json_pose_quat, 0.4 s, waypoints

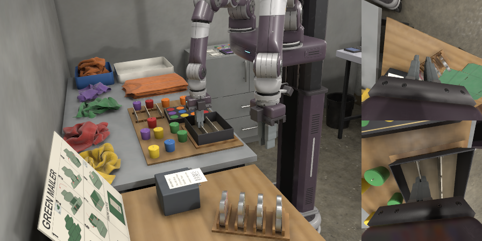R 377 94 41, 0 -1 -100, -100 0 0, 2. L 315 542 160, 0 1 -100, -20 98 1, 16. Base. Camera 746 1337 634, -21 -89 -40, -96 26 -8
{"right": {"position": [0.377, 0.094, 0.041], "rotation": [0.006, 0.708, -0.706, 0.003], "gripper": 0.002}, "left": {"position": [0.315, 0.542, 0.160], "rotation": [0.001, 0.099, -0.995, -0.004], "gripper": 0.016}, "base": [0.000, 0.000, 0.000]}

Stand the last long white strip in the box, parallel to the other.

{"right": {"position": [0.376, 0.093, 0.036], "rotation": [0.007, 0.708, -0.706, 0.004], "gripper": 0.000}}
